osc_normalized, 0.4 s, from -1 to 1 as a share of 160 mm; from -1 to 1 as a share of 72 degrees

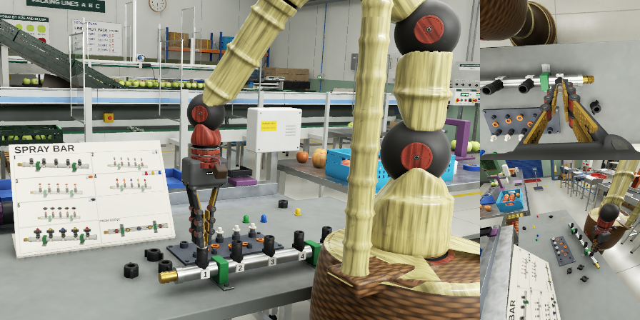R 344 297 967, 0 0 -100, 1 100 0, 10. Base. Camera -601 763 1337, 85 -50 -18, -50 -87 4

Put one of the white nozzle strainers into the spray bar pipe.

[-0.005, -0.001, -0.007, 0.000, 0.000, 0.000, 0.62, 0.000, 0.000, 0.000]
